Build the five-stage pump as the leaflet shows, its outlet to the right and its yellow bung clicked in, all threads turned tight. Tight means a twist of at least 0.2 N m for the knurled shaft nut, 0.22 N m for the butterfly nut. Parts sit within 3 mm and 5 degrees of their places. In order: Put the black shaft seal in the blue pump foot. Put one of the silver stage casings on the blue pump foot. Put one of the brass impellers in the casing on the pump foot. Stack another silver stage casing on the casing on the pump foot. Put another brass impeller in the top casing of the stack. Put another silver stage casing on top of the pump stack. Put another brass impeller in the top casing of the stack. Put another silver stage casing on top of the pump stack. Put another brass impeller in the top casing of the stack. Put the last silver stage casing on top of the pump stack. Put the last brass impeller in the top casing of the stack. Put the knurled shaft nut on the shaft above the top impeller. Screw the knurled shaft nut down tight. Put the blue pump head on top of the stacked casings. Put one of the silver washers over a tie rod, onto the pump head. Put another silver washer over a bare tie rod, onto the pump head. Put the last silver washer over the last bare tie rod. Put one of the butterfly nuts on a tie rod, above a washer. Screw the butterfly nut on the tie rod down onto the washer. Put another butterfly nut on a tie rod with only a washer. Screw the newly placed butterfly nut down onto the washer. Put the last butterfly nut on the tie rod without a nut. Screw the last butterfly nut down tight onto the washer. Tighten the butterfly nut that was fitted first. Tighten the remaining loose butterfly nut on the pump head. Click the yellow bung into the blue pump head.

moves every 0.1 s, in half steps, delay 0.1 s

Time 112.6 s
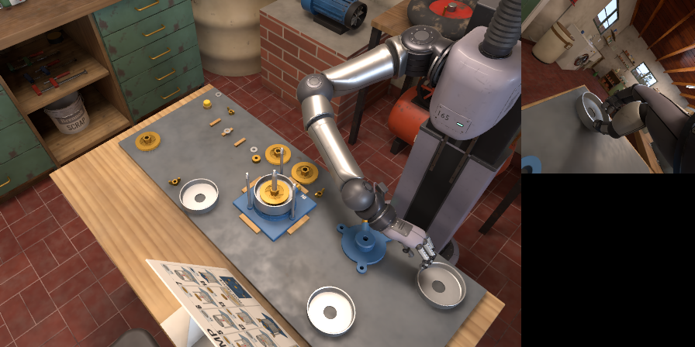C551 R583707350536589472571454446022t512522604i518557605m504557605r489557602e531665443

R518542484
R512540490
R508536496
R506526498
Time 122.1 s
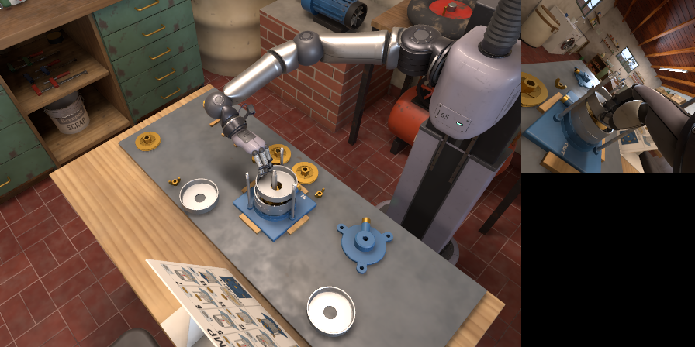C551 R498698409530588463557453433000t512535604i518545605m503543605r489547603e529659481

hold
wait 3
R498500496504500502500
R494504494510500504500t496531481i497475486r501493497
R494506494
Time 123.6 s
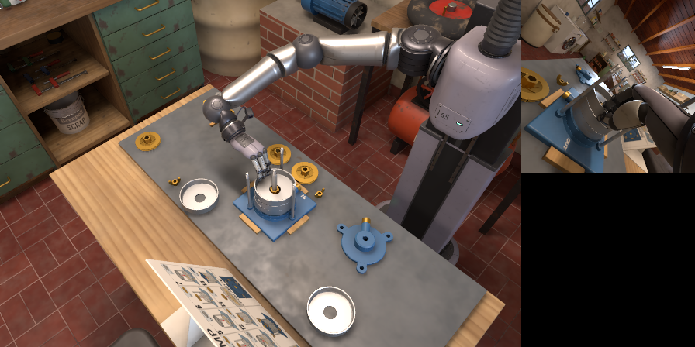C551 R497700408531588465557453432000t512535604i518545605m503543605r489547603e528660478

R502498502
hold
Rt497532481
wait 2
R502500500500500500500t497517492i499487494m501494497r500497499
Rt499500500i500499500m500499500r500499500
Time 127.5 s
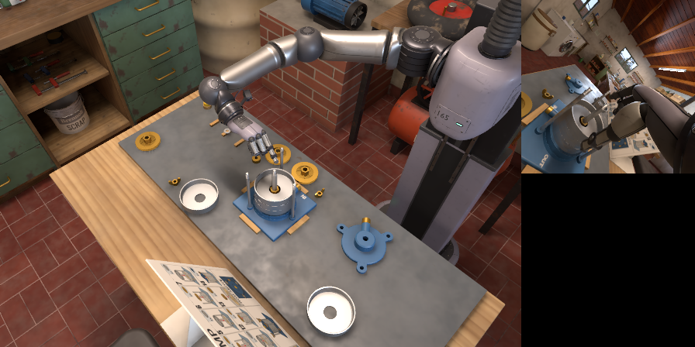C551 R497685408531588464556453432060t513490603i513588604m505537563r491534556e528655480

R506452512518510502500t500516501
R508450538528516500500t500513500i500488500
R512464564536522498500t500512500i500489500
R516500592540524496500t500512500i500488500
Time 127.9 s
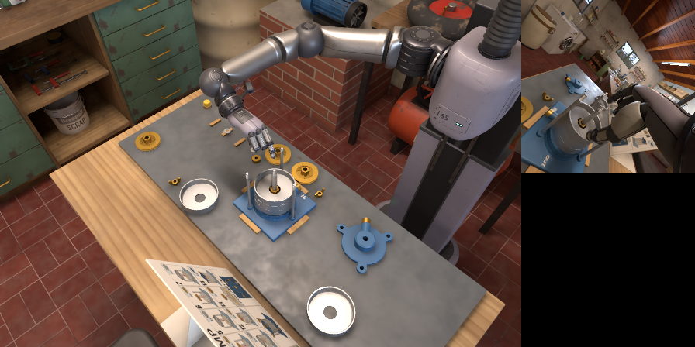C551 R498680410530591470554458427038t513505604i512575605m505537563r491534556e529652482

R518532610540524496500t500506500i500489500
R518562616540522494500t500503500i500495500
R516584612540522492500t500502500i500497500
R514604594540522488500t500503500
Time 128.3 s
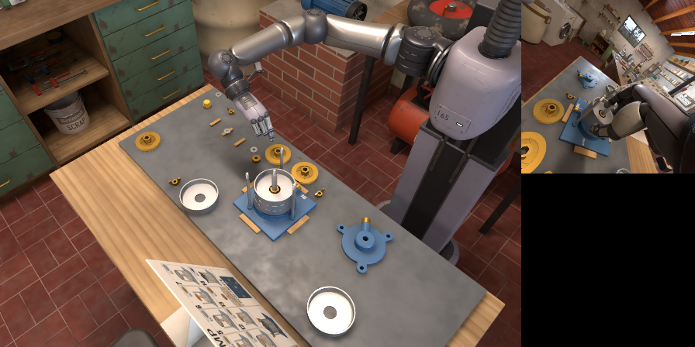C551 R500683427529595486543474413022t512515605i513563605m505536563r491534556e534651495

R512614576538522488500i500494499m500500499
R508610550532520488500t501512498i502486497m500500498r500500498
R506594528526516492500t500501500i500499500m501500500r501500500
R502562512i500504501m500500501r500500501
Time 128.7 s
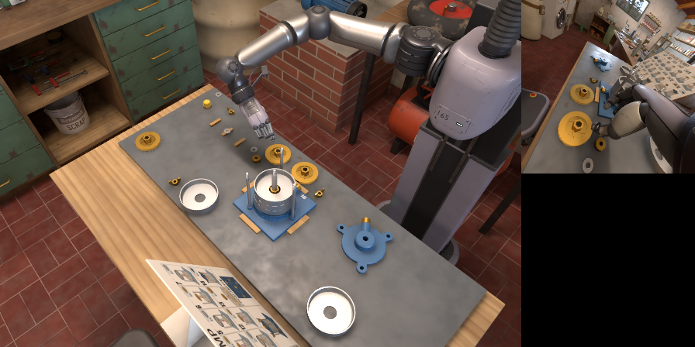C551 R502702441535594503529492405011t513522604i514554604m505536561r492534555e537653502

R502532504510504498500r500500501
R502510500
hold
hold
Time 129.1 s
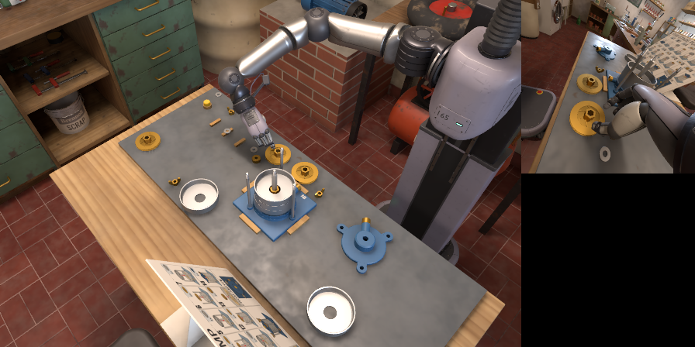C551 R502708442537593507527497404017t512518605i513560605m505536562r492534556e537654501

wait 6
R500500498
hold
hold
hold
hold
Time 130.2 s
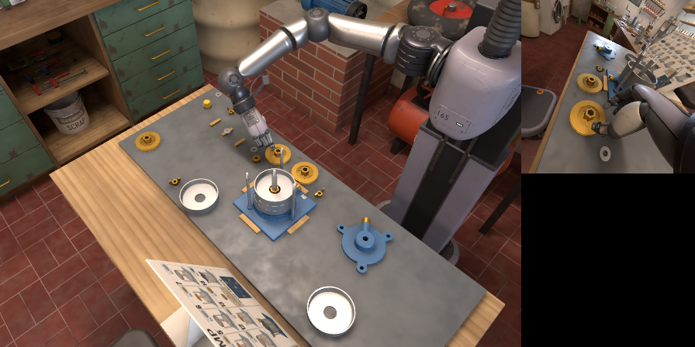C551 R502708442536593507527497404018t512518605i513560605m505536562r492534556e537654501

R512512496500508500500
R522524492500514498500
R530536490500518498500
R528538490498516500500
R522536492498512500500
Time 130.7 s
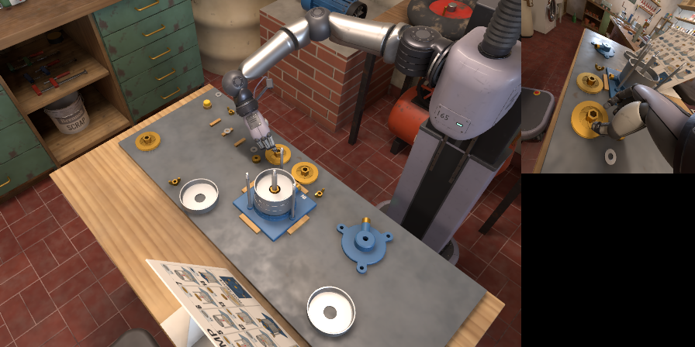C551 R504711441537593505521497402018t512518605i513560605m505536562r492534556e538654503

R514532496498508500500
R508522498
hold
hold
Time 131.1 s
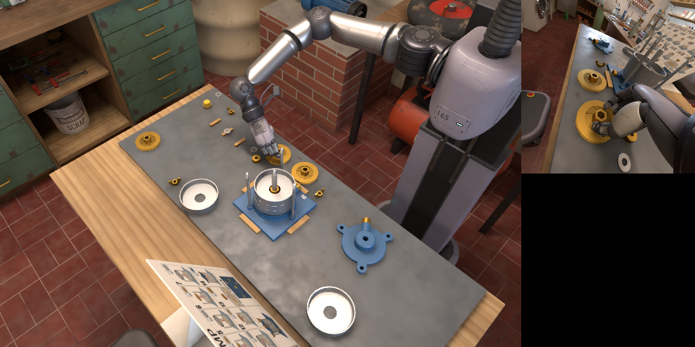C551 R507716440538593503516496401018t512518605i513560605m505536562r492534556e539655504

hold
Rt500505500i500496500
Rt500506500i500495500
Ri500495500
Rt500505500i500495500
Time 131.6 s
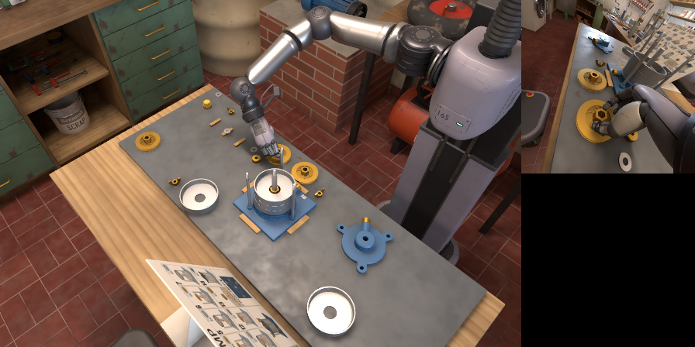C551 R507716440538593502515496401015t513520605i513558606m505536562r492534556e539655504

Rt499505500i500495500
R502502498t499505500i500495500
Rt499501500i500496500
Rt499505498i500495498m500500499
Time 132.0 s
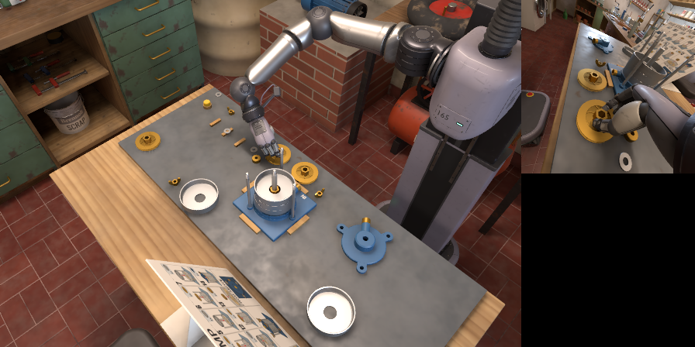C551 R507716440538593502515496401009t514523605i513553606m505536562r492534556e539655504

Rt500510497i501491497m500500498r500500498
Rt500514496i502489496m500500497
Rt500513497r500500497
Rm500500497
Rr500500498
Ri501489496m500500497r500500498
hold
Rm500500497r500500498
hold
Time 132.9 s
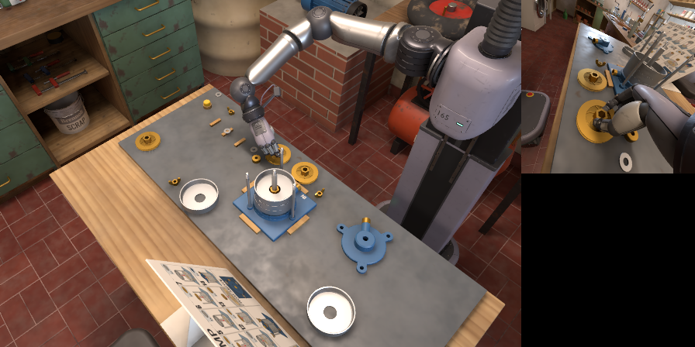C551 R507717440538593502515496401008t514524605i513551605m505537556r492534551e539655504

R502498498t500512497i502490497m500500498r500500498
R502484498500502500500t500510497i502491497m500500498r500501498
R502462498m500501498
R500428498500508500500t500508498i501493498
R502400498500512500500t500505499i500496499m500501500r500501500
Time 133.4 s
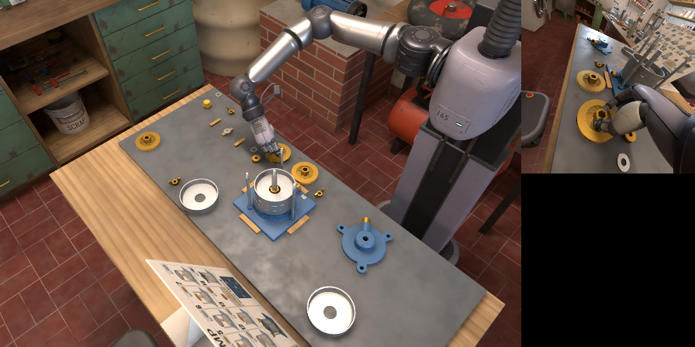C551 R507714440538593502515496401008t513524604i514552605m505537553r492535548e540655505

R500376496500518500500m500500502r500500501
R502364494500520500500i500495499m500499503
R500358488500522500500t501506499r500500501
R500356480500522500500i501493498
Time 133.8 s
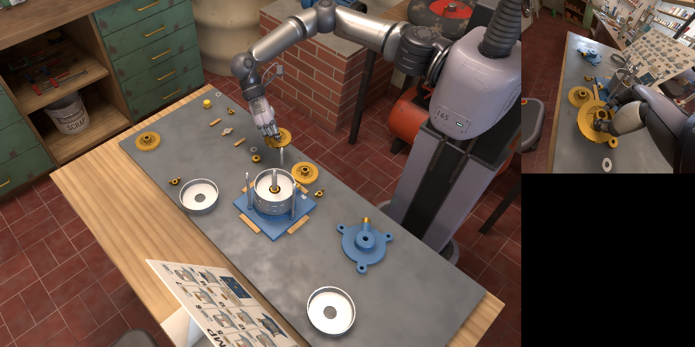C551 R506695440538593499505496400008t513524605i513553606m505537555r492535549e543652509

R500360466500524500500t501508498i501491497
R498368450500524500500m500501499
R496396424500524500500t501509498r500500499
R494428400500522500500i501492498e460484448
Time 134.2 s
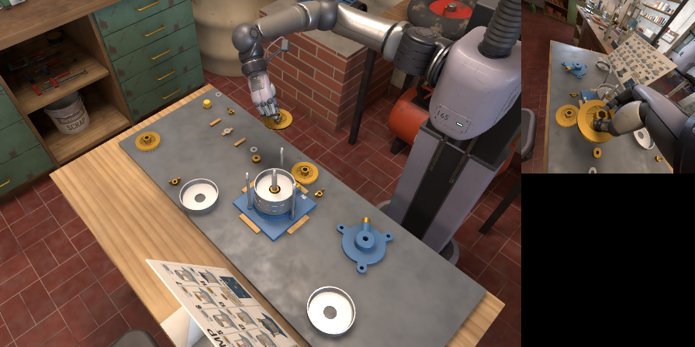C551 R506674434537593494493496400008t513524605i513552605m505537555r492535549e543650509

R492468378500522500500m500500499e456488438
R492502368500522500500e456496432
R492528366500522500500
R492544372498522500500
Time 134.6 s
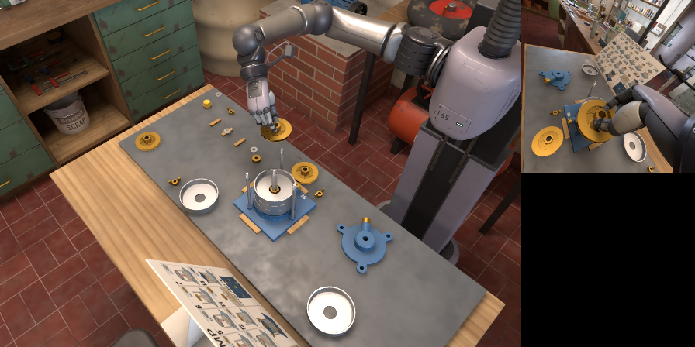C551 R504669413536593490479497402008t513524605i513552606m505537554r492535548e535648497

R494546392498518500500
R496542414498514500500
R500530446
R500516472500506502500
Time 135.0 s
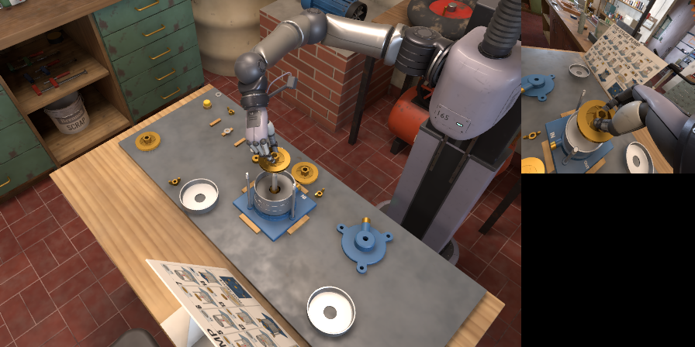C551 R503676398536592486471497404008t513524605i513553606m505537554r492535548e531648489

hold
R502500498
hold
hold
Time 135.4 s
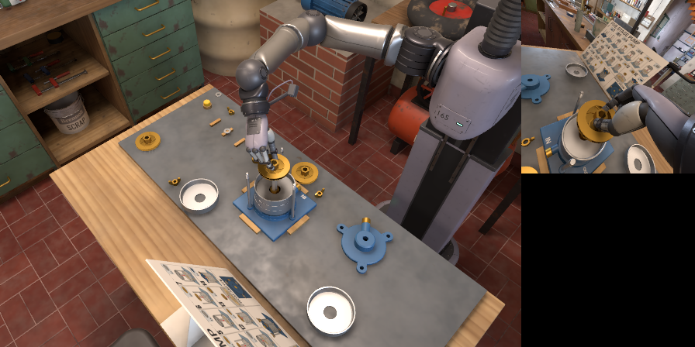C551 R503677397535593486470497405008t513524605i513553606m505537554r492535548e531648488

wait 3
R504510500
R504522500498502500500
R504532502
R504532502
